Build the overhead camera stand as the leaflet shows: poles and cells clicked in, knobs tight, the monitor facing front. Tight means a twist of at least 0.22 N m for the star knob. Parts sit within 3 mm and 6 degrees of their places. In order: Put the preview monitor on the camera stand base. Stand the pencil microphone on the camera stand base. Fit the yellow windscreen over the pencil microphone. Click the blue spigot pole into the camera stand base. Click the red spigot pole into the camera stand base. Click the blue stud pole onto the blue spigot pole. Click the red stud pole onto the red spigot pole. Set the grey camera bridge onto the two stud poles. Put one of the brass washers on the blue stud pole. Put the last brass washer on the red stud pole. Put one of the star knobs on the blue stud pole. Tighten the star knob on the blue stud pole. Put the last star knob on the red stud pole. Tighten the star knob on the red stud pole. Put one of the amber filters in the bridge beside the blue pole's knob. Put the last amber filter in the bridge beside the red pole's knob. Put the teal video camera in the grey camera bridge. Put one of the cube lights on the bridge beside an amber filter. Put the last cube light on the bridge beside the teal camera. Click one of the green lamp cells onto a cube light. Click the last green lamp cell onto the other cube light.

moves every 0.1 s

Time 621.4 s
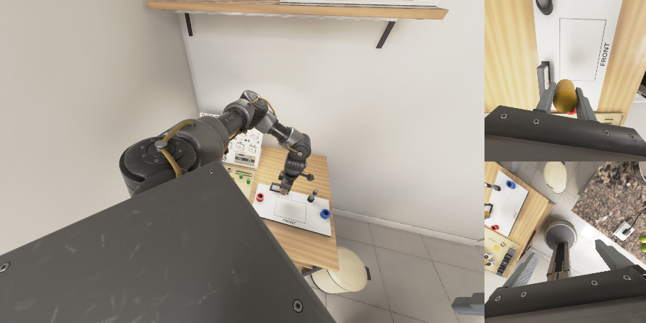C549 R585579237500600500554500416110e617500185 L556679359500600500451500413036e508575372 E558549

L557489500501520500500
L557489501501520500500
L556489500500520500500
L552489500500518499500
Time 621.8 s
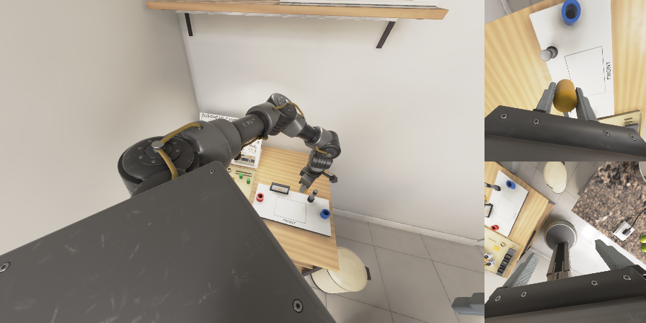C549 R585579237500600500554500416110e617500185 L579675359499600500428499430036e528572360 E558549

L544493500500515499500
L531501501501511499500
L519508501501507500500
L507508501
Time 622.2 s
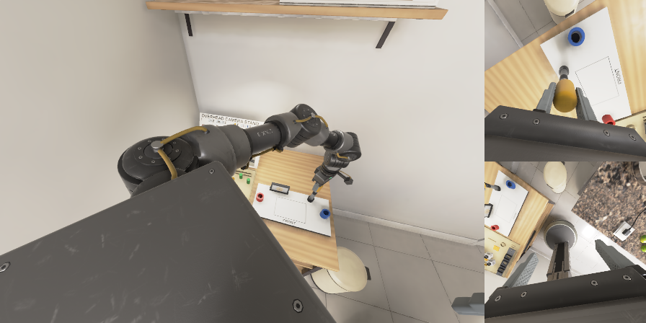C549 R585579238500600500554500416110e617500185 L593675359500600500417500444036e541574347 E558549

L502504500
hold
L500500500500500499500
hold
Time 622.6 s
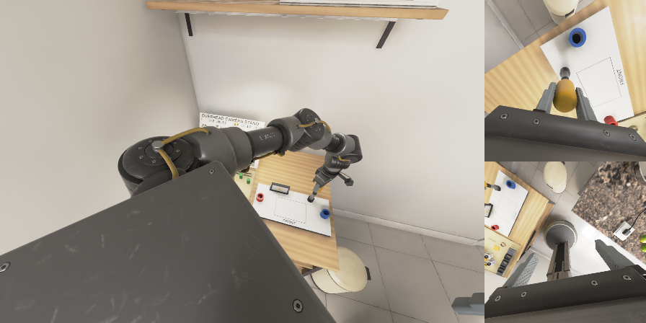C549 R585579237500600500554500416110e617500185 L594676359500600500417500444036e542575346 E558549

hold
hold
L499506500
L499512500
